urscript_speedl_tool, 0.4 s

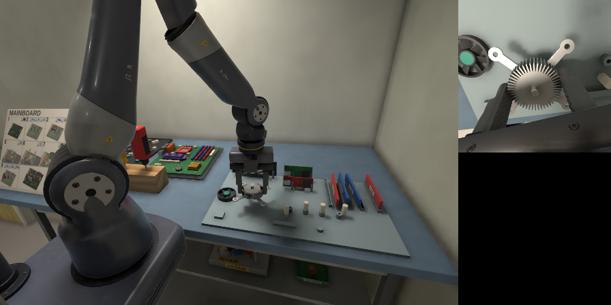R 40 354 513, 0 100 0, 99 0 -15, 58. Base. Camera 424, -3 42 91, 100 7 0

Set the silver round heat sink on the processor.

speedl(in_tool([0.129, -0.124, -0.113, 0.00, 0.01, -0.03]), a=5)
rq_move(144)
set_base([0.000, 0.000, 0.000])
